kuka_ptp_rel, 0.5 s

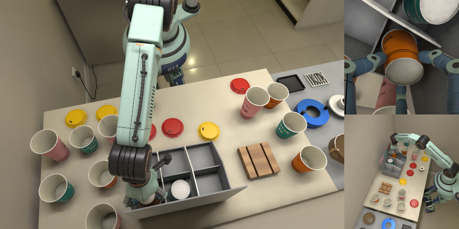R joints 40 49 62 8 58 -19, 505 -425 139, 9 -3 -99, 91 -41 10, 56, tips 0 -34 146, 32 18 146, -32 18 146. Torso joints 280. Base. Camera 637 -426 823, -39 28 -88, 58 82 0

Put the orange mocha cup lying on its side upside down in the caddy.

PTP_REL {A1 -0.19, A2 2.88, A3 0.29, A4 0.29, A5 -2.92, A6 -0.30}
GRIP(56.8)
SET_thumb({thumb_x 0.0, thumb_y -1.8, thumb_z 0.2})
SET_index({index_x 5.0, index_y 1.6, index_z 0.9})
SET_middle({middle_x -4.9, middle_y 2.8, middle_z 0.9})
